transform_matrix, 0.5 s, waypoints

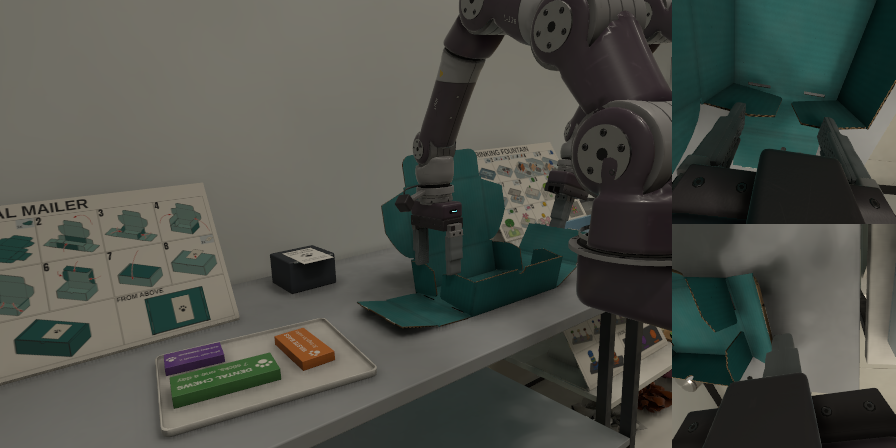R 443 -244 902, 5 31 -95, -2 -95 -32, 0. L 451 121 888, -1 0 -100, -100 3 1, 81. Base. Camera -199 715 1153, 85 -49 -20, -51 -86 -7
right matrix: 0.999 -0.024 0.047 0.443 -0.038 -0.949 0.314 -0.244 0.037 -0.315 -0.948 0.902; gripper: 0.000
left matrix: -0.032 -0.999 -0.011 0.451 -0.999 0.032 0.005 0.121 -0.004 0.011 -1.000 0.888; gripper: 0.081
base: 0.000 0.000 0.000

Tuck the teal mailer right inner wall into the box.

right matrix: 0.998 -0.018 0.065 0.444 -0.039 -0.940 0.339 -0.172 0.055 -0.341 -0.938 0.941
left matrix: -0.031 -0.999 -0.018 0.448 -1.000 0.031 0.002 0.122 -0.002 0.018 -1.000 0.881; gripper: 0.082
